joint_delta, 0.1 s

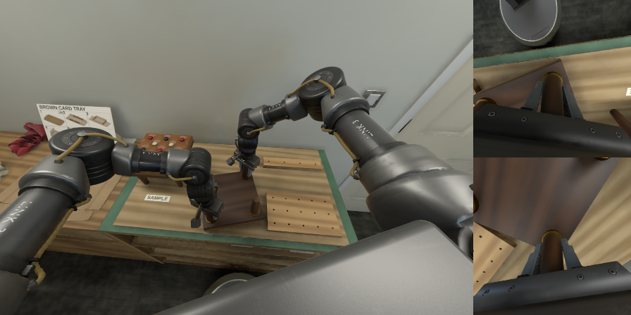R joints 93 16 -129 84 -52 7 -144, 560 -190 112, 0 0 -100, 84 55 0, 36. L joints 83 -1 -110 101 -71 -11 150, 402 7 112, 0 -1 -100, 66 75 -1, 36. Torso joints 899. Base. Head -16 49. Camera 126 -21 742, 63 -18 -75, -27 -96 0

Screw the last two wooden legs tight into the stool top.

R471516563487445474778490 L528489459506545520201490 B500500500
